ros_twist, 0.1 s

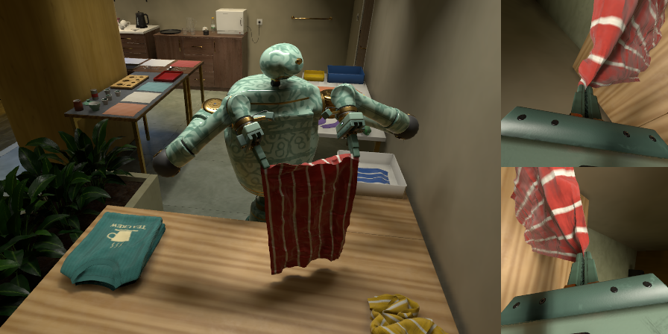R 437 -153 1279, 72 26 -64, 66 -1 75, 3. L 438 145 1278, 74 -9 -67, -67 0 -74, 2. Base. Camera 1285 -407 1801, -83 21 -51, 24 97 0

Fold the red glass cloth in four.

right_twist: {linear: {x: 0.000, y: 0.000, z: 0.000}, angular: {x: 0.00, y: 0.00, z: 0.00}}
right_gripper: {position: 0.005}
left_twist: {linear: {x: 0.000, y: 0.000, z: 0.000}, angular: {x: 0.00, y: 0.00, z: 0.00}}
left_gripper: {position: 0.000}
cmd_vel: {linear: {x: 0.007, y: -0.015}, angular: {z: -0.61}}
